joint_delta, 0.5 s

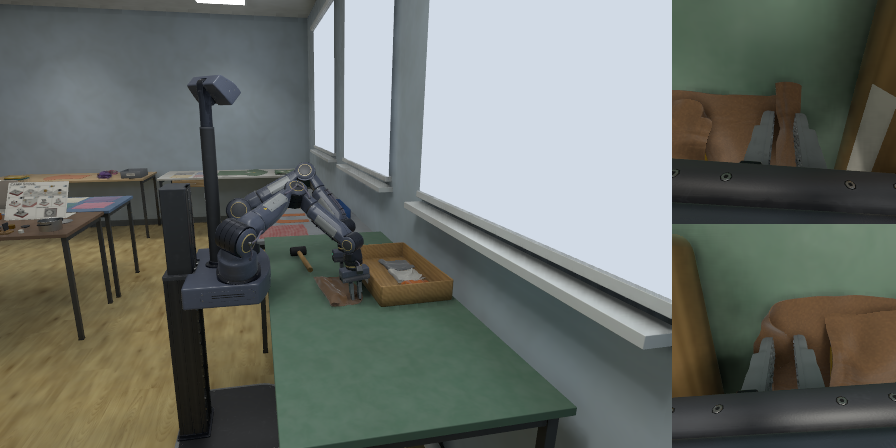R joints -48 87 -74 97 -102 -57 39, 504 -151 15, 8 1 -100, -99 -11 -8, 18. L joints -1 62 18 88 -51 48 -39, 509 70 14, 0 0 -100, 100 1 0, 18. Torso joints 594. Base. Camera 144 -1588 688, 19 95 -25, 98 -19 0

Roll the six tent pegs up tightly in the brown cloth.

R505503500487497499508492 L502505501490501503494492 B500500500
